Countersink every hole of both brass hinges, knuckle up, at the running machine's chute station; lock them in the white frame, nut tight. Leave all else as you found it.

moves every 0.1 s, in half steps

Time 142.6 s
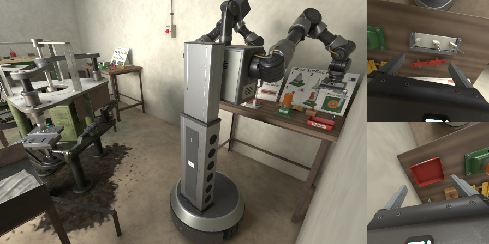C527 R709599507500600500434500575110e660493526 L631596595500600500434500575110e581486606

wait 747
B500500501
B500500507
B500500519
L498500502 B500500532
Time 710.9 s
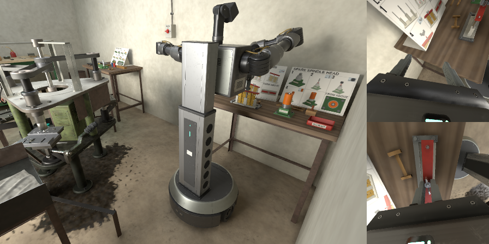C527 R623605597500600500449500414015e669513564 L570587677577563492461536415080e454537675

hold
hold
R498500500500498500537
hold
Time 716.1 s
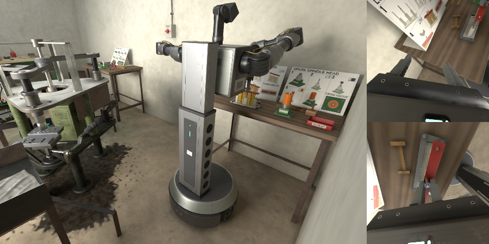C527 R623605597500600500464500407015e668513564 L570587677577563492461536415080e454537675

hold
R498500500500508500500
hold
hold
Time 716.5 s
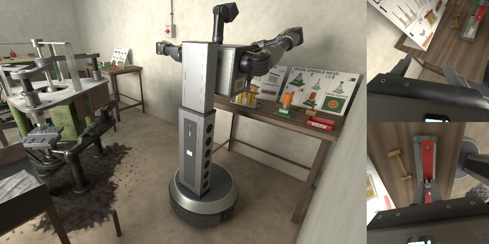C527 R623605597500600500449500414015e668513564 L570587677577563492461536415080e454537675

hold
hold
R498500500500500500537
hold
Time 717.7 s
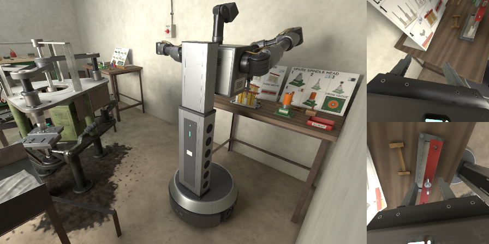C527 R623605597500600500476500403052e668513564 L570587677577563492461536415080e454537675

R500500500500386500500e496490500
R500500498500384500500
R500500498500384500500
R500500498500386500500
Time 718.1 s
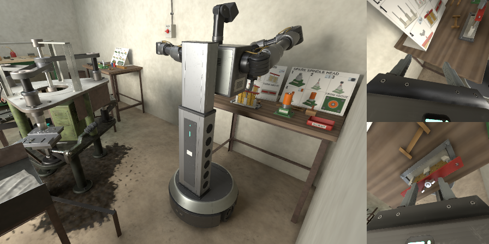C527 R623605597500600500552500415052e668511564 L570587677577563492461536415080e454537675

R500500500500386500500e494488501
R500500500500386500500
R500498500500386500500
R500500500500386500500
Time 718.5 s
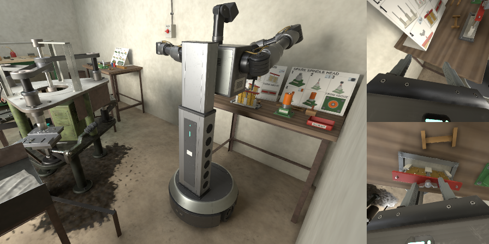C527 R623605597500600499597500476052e667509564 L570587677577563492461536415080e454537675

R502500500500386500500e494490501
R502500500500386500500
R500498500500386500500
R498500500500384500500
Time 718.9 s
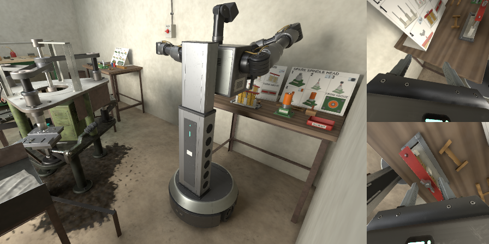C527 R623605597500600499586500552052e666508564 L570587677577563492461536415080e454537675

R500500500500394500500e496488498
R502500500500434500500
R502500500500474500500
hold
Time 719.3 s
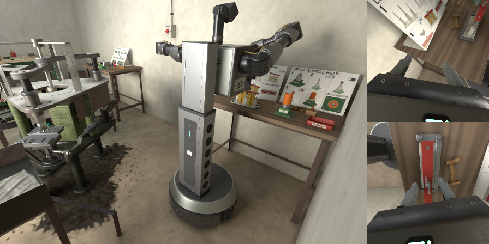C527 R623605597501600500551500586052e665506564 L570587677577563492461536415080e454537675

R500500500500500500460
R500500500500502500460
R500498498500502500460
R500498498500500500465
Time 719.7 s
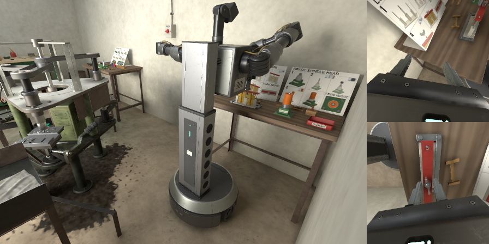C527 R623605597501600500551500586020e665506564 L570587677577563492461536415080e454537675

hold
R500500500
R500500500500510500500
R500500500500548500500
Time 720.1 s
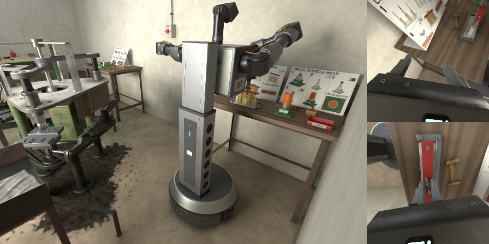C527 R623605597501600500552500585015e665506564 L570587677577563492461536415080e454537675

R500500500500588500500
R500500500500610500500
R500500500500614500500e504506500
R500500500500614500500
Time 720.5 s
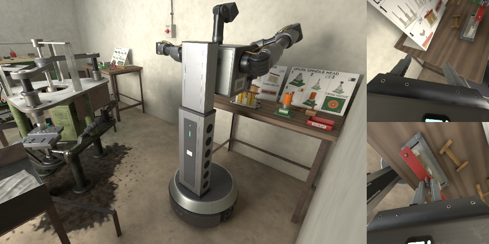C527 R623605597500600499594500534015e666508564 L570587677577563492461536415080e454537675

R500500500500614500500
R500500500500616500500
R498500500500614500500e506504497
R498500500500614500500
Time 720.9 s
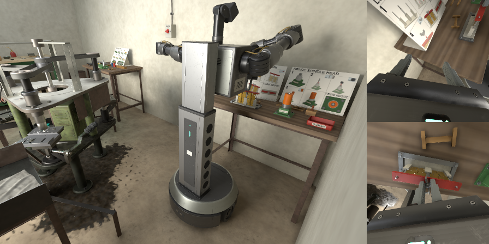C527 R623605597500600499591500458015e667510564 L570587677577563492461536415080e454537675

R498500500500614500500
R500500500500614500500
R500500500500614500500e502506500
R500500500500616500500
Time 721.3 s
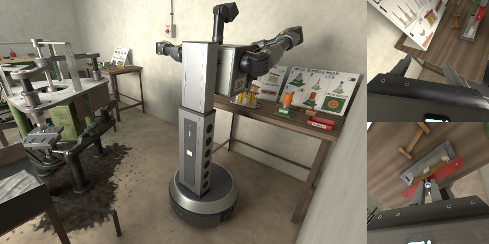C527 R623605597499600500534500406015e668512564 L570587677577563492461536415080e454537675

R500500500500614500500
R500500500500614500500
R500500500500606500500e498504502
R500500500500566500500
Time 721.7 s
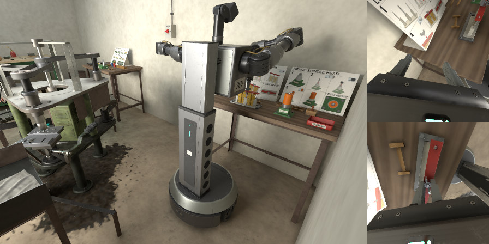C527 R623605597499600500460500408015e669513564 L570587677577563492461536415080e454537675

hold
R500500500500504500500
hold
hold
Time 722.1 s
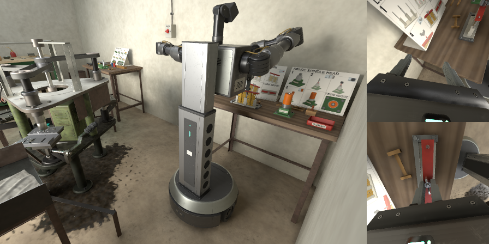C527 R623605597499600500449500414015e669513564 L570587677577563492461536415080e454537675

hold
hold
R500500500500500500537
hold
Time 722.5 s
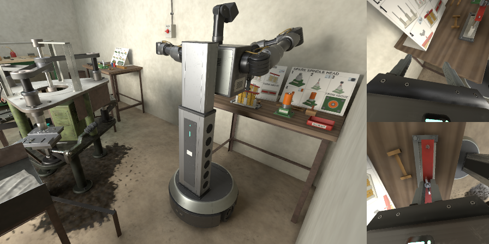C527 R623605597499600500449500414015e669513564 L570587677577563492461536415080e454537675

hold
hold
hold
hold
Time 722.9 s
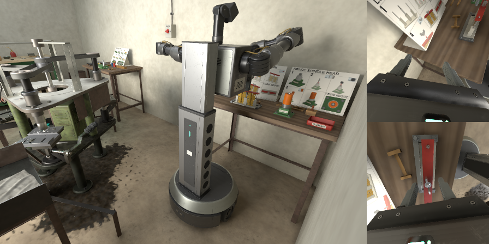C527 R623605598499600500449500414052e669513564 L570587677577563492461536415080e454537675

R500500498500484500500
R500500500500444500500
R500500500500408500500
R500500500500388500500
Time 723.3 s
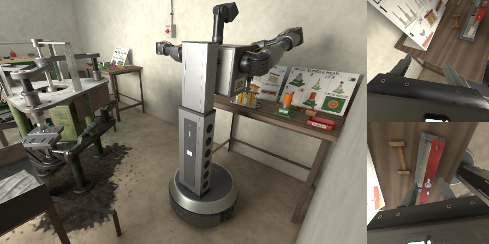C527 R623606598499600500480500402052e668513564 L570587677577563492461536415080e454537675

R500500498500384500500e494488501
R500500500500384500500
R500498500502386500500
R500498500502386500500
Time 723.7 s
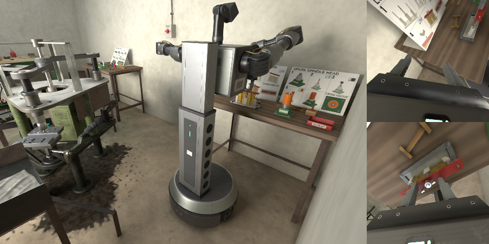C527 R623606597499600500555500416052e668511564 L570587677577563492461536415080e454537675

R500500498500384500500e494490501
R500500498500386500500
R500500500500384500500
R500500500500386500500
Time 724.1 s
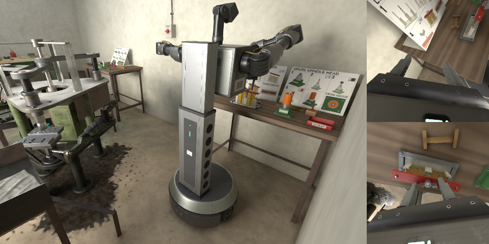C527 R623605597500600499595500470052e667510564 L570587677577563492461536415080e454538675

R500500500500386500500e492488503
R500500500500386500500
R500498500500384500500
R500500500500386500500
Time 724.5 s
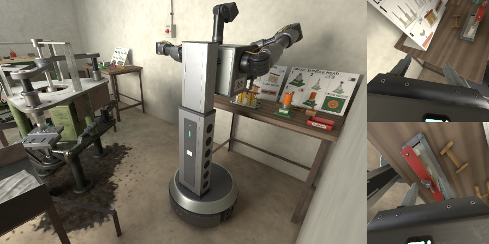C527 R623605597500600499583500556052e665508564 L570587677577563492461536415080e454537675

R502500500500402500500e496490498
R502500500500444500500
hold
hold
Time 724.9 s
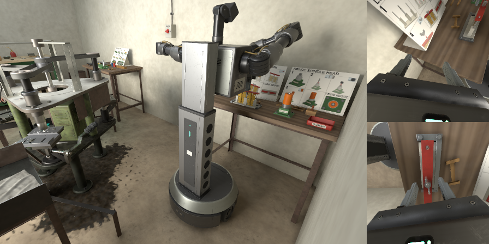C527 R623605597501600499551500586052e665506564 L570587677577563492461536415080e454537675

R500500500500500500460
R500500500500500500460
R500500500500500500460
R500500500500500500465
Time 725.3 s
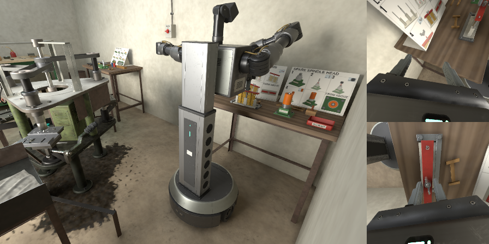C527 R623605597501600499551500586020e665506564 L570587677577563492461536415080e454537675

hold
R500500500
R500500500500516500500
R500500500500556500500
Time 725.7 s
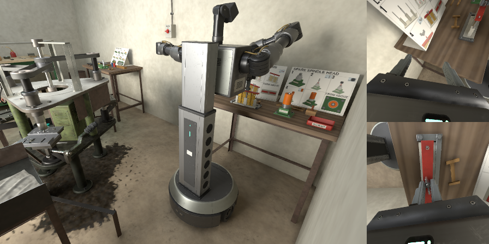C527 R623605597501600499553500585015e665507564 L570587677577563492461536415080e454537675

R500500500500594500500
R500500500500612500500e506508499
R500500500502614500500
R500500500502614500500
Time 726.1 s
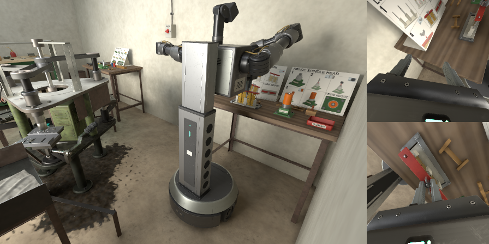C527 R623606597500600499595500530015e666508564 L570587677577563492461536415080e454537675

R500500500500614500500e506506497
R500500500500614500500
R498500500500614500500
R498500500500614500500
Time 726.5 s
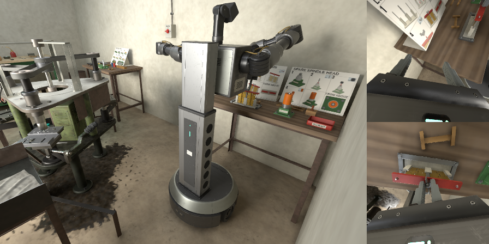C527 R623606597500600499589500454015e667510564 L570587677577563492461536415080e454537675

R498500500500614500500e504506500
R498500500500614500500
R498500500500616500500
R500500500500614500500
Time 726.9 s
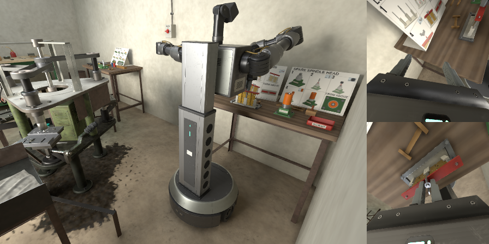C527 R623606597499600500530500405015e668512564 L570587677577563492461536415080e454537675

R500500500500614500500e502504500
R500500500500614500500
R500500500500598500500
R500500500500560500500
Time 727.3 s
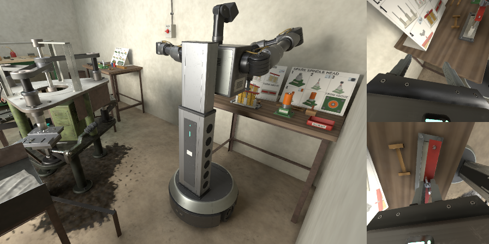C527 R623606597499600500465500406015e669513564 L570587677577563492461536415080e454537675

hold
hold
hold
hold
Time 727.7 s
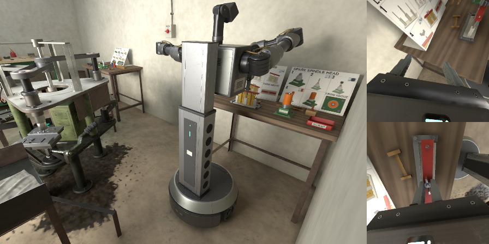C527 R623606597500600500449500414015e669514564 L570587677577563492461536415080e454537675

hold
R498500500500500500537
hold
hold
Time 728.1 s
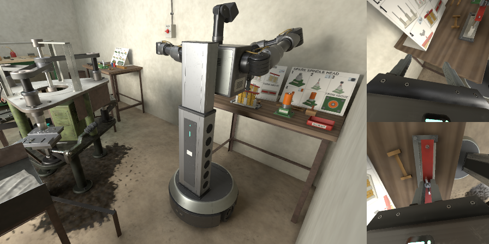C527 R623606597499600500449500414019e669514564 L570587677577563492461536415080e454537675

R500500500
hold
hold
R500500498500486500500
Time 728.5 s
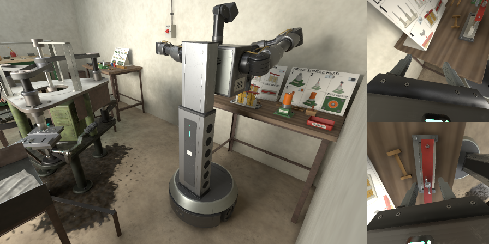C527 R623606598500600500449500414052e669514564 L570587677577563492461536415080e454537675

R500500498500448500500
R500498500500410500500e498490498
R500498500500388500500
R500500500500386500500
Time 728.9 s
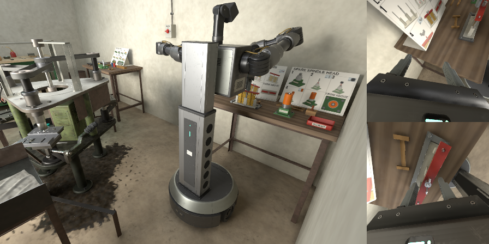C527 R623605597499600500498500400052e668512564 L570587677577563492461536415080e454537675

R500500498500386500500e494490501
R500500500500384500500
R500500500500386500500
R500500500500386500500
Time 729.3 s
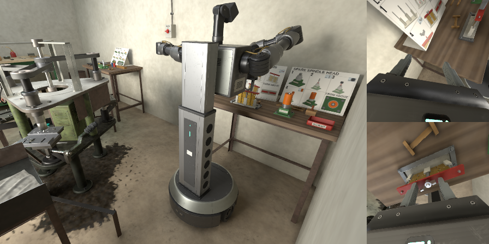C527 R623606597500600499562500421052e667511564 L570587677577563492461536415080e454537675

R500500500500386500500e494488501
R500500500500386500500
R500500498500384500500
R500498498500386500500
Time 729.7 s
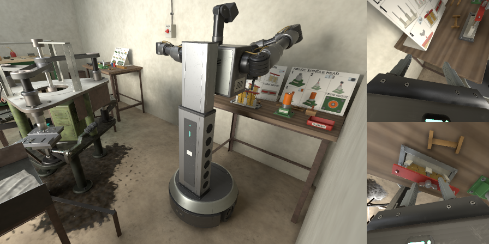C527 R623606597500600499600500498052e666509564 L570587677577563492461536415080e454537675

R502498500500386500500e496488498
R502500500500386502500
R500500500500386502500
R500500500500398500500
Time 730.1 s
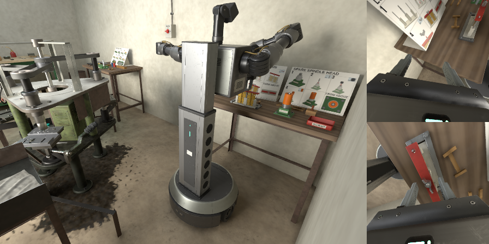C527 R623606597500600499572500569052e666508564 L570587677577563492461536415080e454537675

R500500500500438500500
R500500500500476500500e496492500
hold
R500500500500500500460
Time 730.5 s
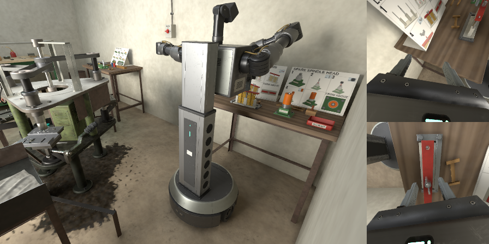C527 R623606597500600499551500586052e665506564 L570587677577563492461536415080e454537675

R500500500500500500460
R500500500500500500460
hold
R500498500500500500464
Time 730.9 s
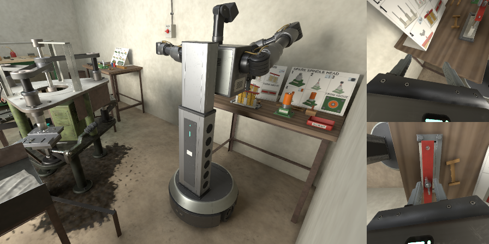C527 R623606597500600499551500586029e665507564 L570587677577563492461536415080e454537675

hold
hold
hold
R500500500500514500500
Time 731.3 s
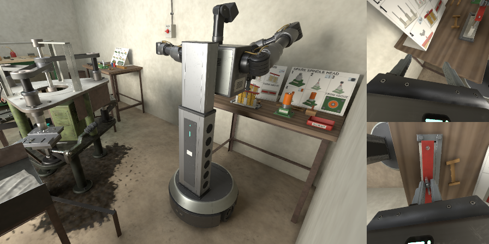C527 R623606597500600499551500586015e665507564 L570587677577563492461536415080e454537675

R500500498500552500500
R500500498500590500500
R500500498500610500500
R500500498500614500500e504506500
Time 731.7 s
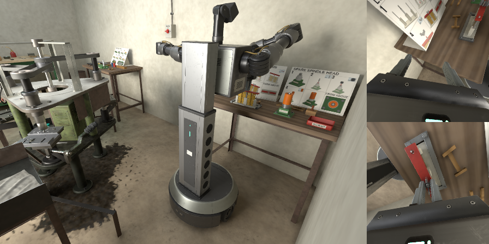C527 R623606597500600499586500551015e666508564 L570587677577563491461536415080e454537675

R500500498500614500500
R500500498500614500500
R500500498500614500500
R500500498500614500500e502506500
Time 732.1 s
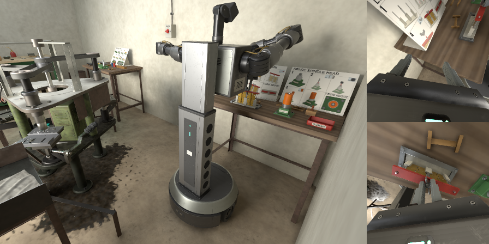C527 R623606597499600499597500475015e667510564 L570587677577563491461536415080e454537675

R498500498500616500500
R498500498500614500500
R498500498500616500500
R498500500500614500500e504506500
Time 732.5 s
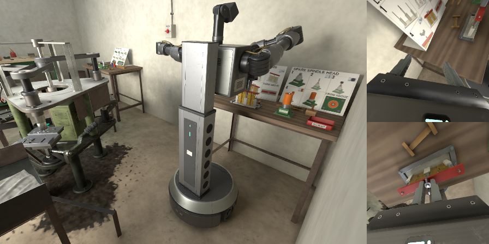C527 R623606597499600500551500414015e668512564 L570587677577563491461536415080e454537675

R498500500500616500500
R498500500500616500500
R498500500500614500500
R498500500500602500500e502500500
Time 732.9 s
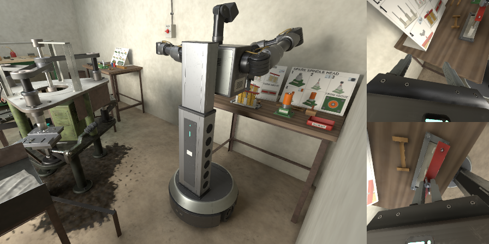C527 R623606597500600500474500403015e669513564 L570587677577563492461536415080e454537675

R498500500500562500500
hold
hold
hold
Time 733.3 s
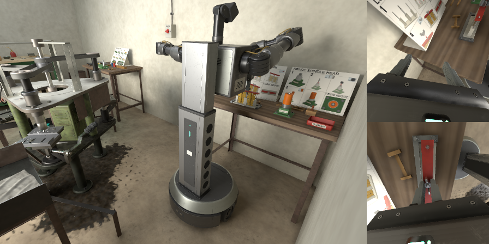C527 R623606597500600500449500414015e668513564 L570587677577563492461536415080e454537675

hold
hold
R498500500500498500537
hold
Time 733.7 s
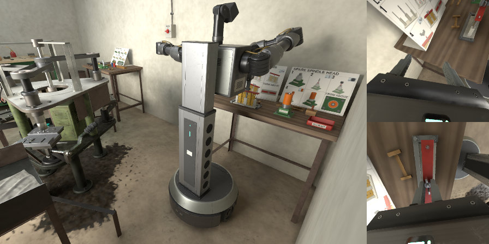C527 R623606597500600501449500414020e668513564 L570587677577563492461536415080e454537675

hold
hold
hold
hold
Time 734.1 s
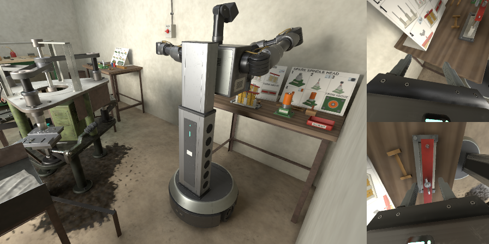C527 R623606597500600500449500414052e668513564 L570587677577563492461536415080e454537675

R500498500500494500500
R500498500500458500500
R500498500500416500500
R502500498500390500500
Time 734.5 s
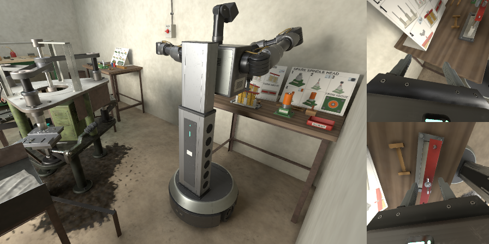C527 R623606598500600500475500403052e668513564 L570587677577563492461536415080e454537675

R500498498500386500500
R500498500500386500500e496488498
R500498500500386500500
R500500500500386500500
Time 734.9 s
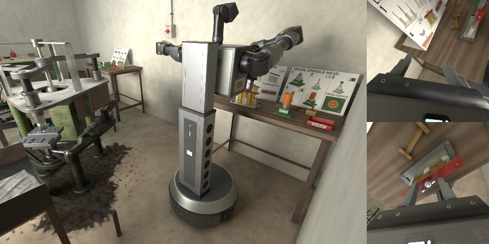C527 R623605597500600500550500413052e668511564 L570587677577563492461536415080e454537675

R500500498500386500500
R500500500500386500500e494486501
R500500500500386500500
R500500500500386500500
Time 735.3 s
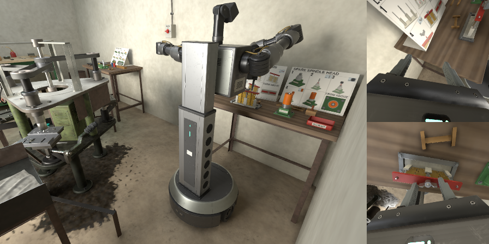C527 R623605597500600500597500474052e666509564 L570587677577563492461536415080e454537675

R500500500500386500500
R500500500500386500500
R500500500500386500500e492488501
R500500500500386500500
